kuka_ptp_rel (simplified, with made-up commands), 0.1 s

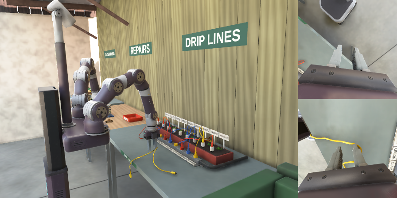R joints -14 44 18 101 0 17 107, 428 -97 76, -1 0 -100, 100 -5 -1, 32. L joints 59 18 28 106 0 41 -29, 217 447 188, -11 -18 -98, -50 86 -10, 32. Torso joints 789. Base. Camera -213 -1299 636, 46 87 -17, 88 -47 -4

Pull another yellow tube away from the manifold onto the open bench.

R: PTP_REL {A1 -0.05, A2 -0.31, A3 0.08, A4 0.27, A5 -0.14, A6 -0.01, A7 -2.56}
